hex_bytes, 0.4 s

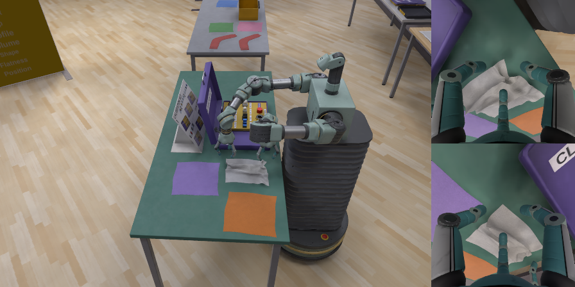R 20 1294 1406, 1 100 -3, 98 -1 19, 68, tips 0 -42 147, 36 21 147, -36 21 146. L 239 1293 1370, -2 100 -1, 94 1 -33, 68, tips 0 42 146, 36 -21 146, -36 -20 146. Base. Camera 1354, -2 66 75, 100 4 0

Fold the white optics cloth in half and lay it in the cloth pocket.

7FB80590F80080080086480080080080080080080080080081580392682A7FB97484F800800800800800800800800800800800800
